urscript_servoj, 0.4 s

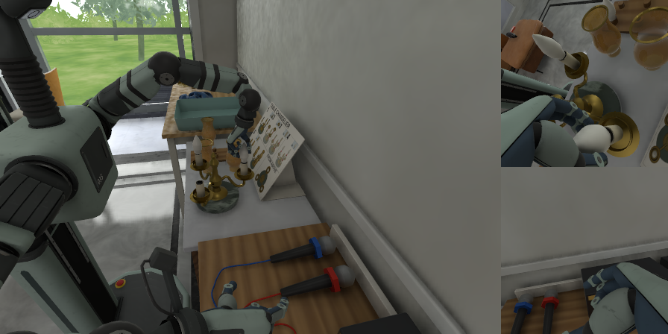R joints 135 106 73 111 57 -9 -29, 457 -420 287, 41 72 -57, 87 -49 1, 47, tips 12 -1 104, 12 79 105, 5 37 62, -9 34 55. L joints 127 -14 -22 65 -67 -67 -139, 540 147 203, 36 -11 -93, 89 -25 38, 31, tips 11 -17 104, 20 -60 105, 5 -60 105, -8 -36 47. Torso joints 666. Base. Camera 403 -609 648, 18 82 -55, 98 -21 1
servoj([2.3597, 1.8535, 1.2819, 1.9456, 0.9908, -0.1551, -0.5002]) # right
rq_move(107) # right
set_thumb([0.012, -0.001, 0.104]) # right
set_index([0.012, 0.079, 0.105]) # right
set_middle([0.005, 0.037, 0.062]) # right
set_ring([-0.009, 0.034, 0.055]) # right
servoj([2.2189, -0.2510, -0.3793, 1.1283, -1.1774, -1.1768, -2.4223]) # left
rq_move(158) # left
set_thumb([0.011, -0.017, 0.104]) # left
set_index([0.020, -0.060, 0.105]) # left
set_middle([0.005, -0.060, 0.105]) # left
set_ring([-0.008, -0.036, 0.047]) # left
set_torso([0.666])
set_base([0.000, 0.000, 0.0000])

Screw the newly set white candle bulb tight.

servoj([2.3594, 1.8522, 1.2807, 1.9447, 0.9895, -0.1549, -0.5000]) # right
rq_move(108) # right
set_thumb([0.012, -0.002, 0.104]) # right
set_index([0.012, 0.080, 0.105]) # right
servoj([2.2187, -0.2537, -0.3830, 1.1327, -1.1623, -1.1643, -2.4059]) # left
rq_move(152) # left
set_thumb([0.010, -0.015, 0.104]) # left
set_index([0.020, -0.061, 0.105]) # left
set_middle([0.005, -0.061, 0.105]) # left
set_ring([-0.008, -0.035, 0.048]) # left
set_base([0.000, 0.000, -0.0001])
